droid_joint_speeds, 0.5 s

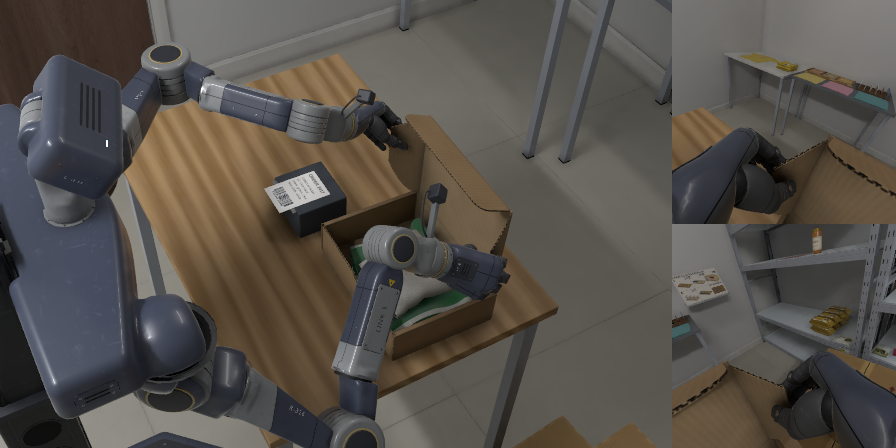R joints 28 54 -52 95 4 -86 104, 650 -181 218, 63 35 -69, 50 -86 2, 0, tips 16 39 124, 22 52 125, 4 51 125, -13 48 121, -27 49 109. L joints 37 87 -88 90 33 -68 132, 670 144 220, 58 -44 -69, -62 -79 -1, 0, tips 16 -40 124, 22 -54 126, 5 -52 124, -12 -50 121, -27 -49 109. Torso joints 557. Base. Camera -40 -885 1380, 32 58 -75, 88 -48 0

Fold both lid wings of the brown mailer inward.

[-0.18, -0.28, -0.30, 0.16, -0.78, -0.24, 0.67, 1.00, 0.000, 0.000, 0.000, 0.000, -0.003, 0.000, 0.000, 0.000, 0.000, 0.000, 0.005, 0.003, 0.000, 0.000, 0.000, -0.24, -0.24, -0.19, 0.24, -0.68, -0.64, 0.79, 1.00, -0.001, 0.002, 0.002, 0.000, -0.003, 0.003, -0.001, -0.004, 0.003, 0.000, -0.004, 0.003, 0.000, 0.000, 0.000, 0.001, 0.000, 0.000, 0.000]
